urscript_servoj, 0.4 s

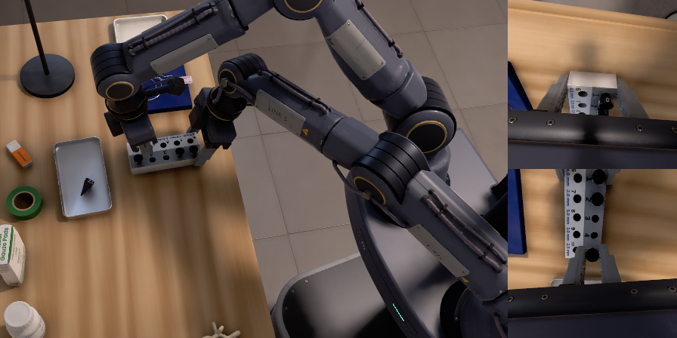R joints 22 39 6 74 -25 72 -7, 501 -393 924, -16 3 -99, 0 100 3, 17. L joints -64 95 1 26 -29 68 65, 396 -391 860, 34 -5 -94, 15 99 0, 60. Torso joints 515. Camera 665 220 1941, -28 -42 -86, -91 39 11
servoj([0.3764, 0.6785, 0.0980, 1.2928, -0.4364, 1.2632, -0.1166]) # right
rq_move(215) # right
servoj([-1.1236, 1.6665, 0.0226, 0.4455, -0.4993, 1.1849, 1.1347]) # left
rq_move(117) # left
set_torso([0.515])

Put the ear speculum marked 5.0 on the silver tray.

servoj([0.4967, 0.6280, 0.1898, 1.3463, -0.3846, 1.0219, -0.3458]) # right
rq_move(226) # right
servoj([-1.1234, 1.6671, 0.0228, 0.4439, -0.4989, 1.1866, 1.1337]) # left
rq_move(131) # left
